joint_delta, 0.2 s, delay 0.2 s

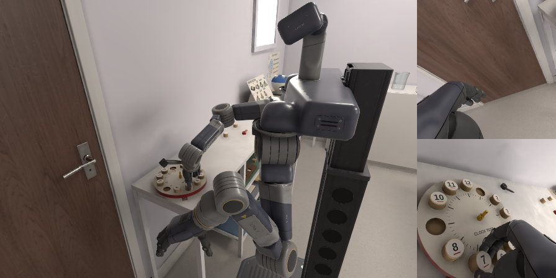R joints -20 79 -95 64 59 -109 140, 446 81 843, 0 0 -100, 54 -84 0, 23, tips 15 28 124, 24 67 125, 7 65 125, -10 43 56, -22 41 51. L joints 107 24 -36 131 51 -115 -23, 251 426 930, 0 0 -100, -98 -20 0, 96, tips 15 12 123, 21 -106 124, 4 -106 125, -13 -107 122, -28 -104 102. Torso joints 536. Base. Camera 11 767 1430, 40 -82 -42, -91 -42 -4

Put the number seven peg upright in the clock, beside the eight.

R497492494491497511500486t503532487i498483495m499483493r500500500l501499501 L499500499499499501501500 B500500500
